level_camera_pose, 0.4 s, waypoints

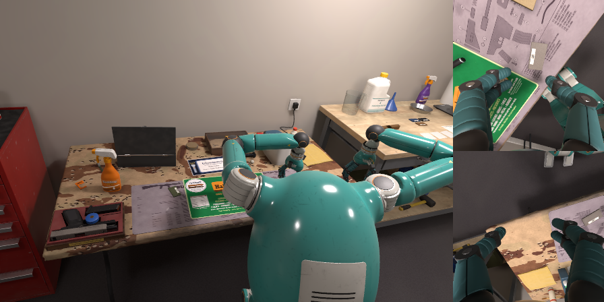R 659 752 1016, 1 100 0, -100 1 -2, 76, tips 0 -47 146, 12 46 147, -12 46 147. L 380 841 1069, -1 100 0, 66 1 -75, 56, tips 0 37 145, 12 -36 146, -12 -36 147. Base. Camera 943, 5 54 84, 100 -9 0
R665688504501600500400501498076t500500500i500500500m500500500 L595710517499600500566501425056t500500500i500500500m500500500 B500500500

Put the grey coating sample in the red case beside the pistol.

R665688504500600500400500498076i500499501 L600711518500600501563501423056m500499500
